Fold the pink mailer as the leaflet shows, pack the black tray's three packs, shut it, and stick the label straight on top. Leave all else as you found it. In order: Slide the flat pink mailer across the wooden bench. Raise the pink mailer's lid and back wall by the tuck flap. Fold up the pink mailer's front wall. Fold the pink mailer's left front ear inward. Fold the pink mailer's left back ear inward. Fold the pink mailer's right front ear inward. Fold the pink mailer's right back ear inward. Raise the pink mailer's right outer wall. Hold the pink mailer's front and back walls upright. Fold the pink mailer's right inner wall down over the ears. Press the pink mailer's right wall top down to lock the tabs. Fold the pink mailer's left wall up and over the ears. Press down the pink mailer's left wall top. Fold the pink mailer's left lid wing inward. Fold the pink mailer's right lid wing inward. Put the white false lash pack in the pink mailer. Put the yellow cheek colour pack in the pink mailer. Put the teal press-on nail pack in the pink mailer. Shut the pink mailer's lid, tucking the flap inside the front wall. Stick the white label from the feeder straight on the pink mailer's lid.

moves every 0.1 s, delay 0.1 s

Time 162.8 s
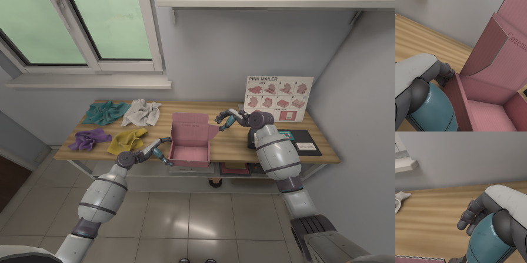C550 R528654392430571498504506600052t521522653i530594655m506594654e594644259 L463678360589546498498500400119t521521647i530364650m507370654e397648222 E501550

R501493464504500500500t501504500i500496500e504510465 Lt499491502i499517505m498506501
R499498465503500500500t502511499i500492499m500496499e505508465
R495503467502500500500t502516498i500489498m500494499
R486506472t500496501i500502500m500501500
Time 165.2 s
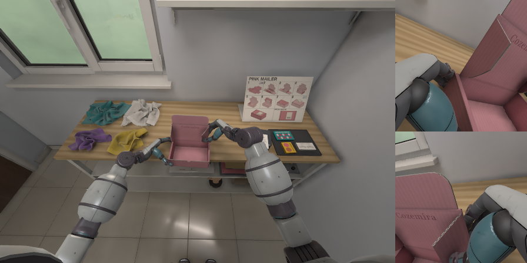C550 R510654372430571502504501600028t520529653i530578655m506577655e586652242 L463678360588547498498500400119t521521646i530365650m506370654e396648223 E501550

R496500501t502514498i500494498m500499499
R497500501t503519496i500489497m500497498
R497500501m500495498
R497500500t501512497i500490497m500494498
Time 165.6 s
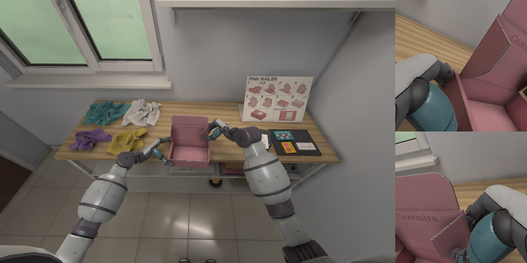C550 R509654372430571502504501600014t522540651i530574653m506575653e585652242 L463678360589546498498500400119t521521646i530365650m506370654e396648223 E501550

R496500500i500491497m500495498
R496500501m500496499
R496500501t499507499i500494499m500496500
R496500501
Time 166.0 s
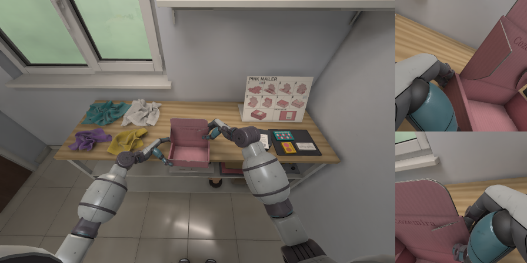C550 R508654373430571503504501600003t522545650i530568652m506570652e584653243 L463678360589546498498500400119t521521646i529365650m506370654e396648223 E501550

R496500500t500507499i500494499m500497500
R496501505496500500500t501508498i500493498m500495499
R497503512489500501500t501509498i500492498
R497504519483500501500t501510497m501495498
